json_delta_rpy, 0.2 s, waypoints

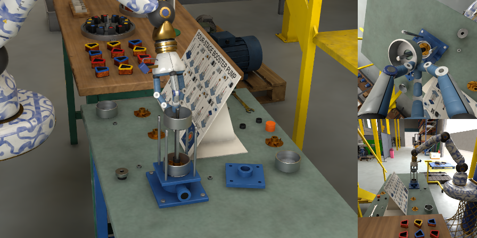R 530 -240 236, 3 -42 -91, 1 91 -42, 2, tips 0 -12 147, 6 5 145, -5 4 146. Base. Camera 133 -1607 958, 25 85 -47, 96 -28 2

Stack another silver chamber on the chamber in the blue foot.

{"arm": {"position": {"x": -0.3, "y": 0.2, "z": -42.5}, "rotation": {"roll": 0.4, "pitch": -0.1, "yaw": -0.1}, "grip": 0.00, "thumb": {"thumb_x": 0.0, "thumb_y": 11.8, "thumb_z": -6.0}, "index": {"index_x": -9.1, "index_y": -6.3, "index_z": -6.0}, "middle": {"middle_x": 11.2, "middle_y": -7.9, "middle_z": -7.3}}}
